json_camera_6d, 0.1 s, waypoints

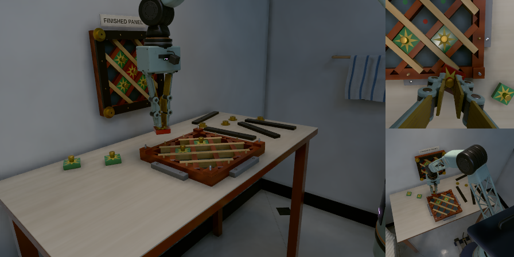R -107 -31 926, 1 95 30, -77 20 -60, 16. Base. Camera 359, -3 -96 -29
{"arm": {"position": [-0.107, -0.031, 0.926], "rotation": [0.636, 0.230, -0.737, -0.772, 0.195, -0.605], "gripper": 0.016}, "base": [0.000, 0.000, 0.000]}

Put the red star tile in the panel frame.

{"arm": {"position": [-0.077, -0.030, 0.917], "rotation": [0.653, 0.201, -0.730, -0.757, 0.215, -0.617], "gripper": 0.000}, "base": [0.000, 0.000, 0.000]}
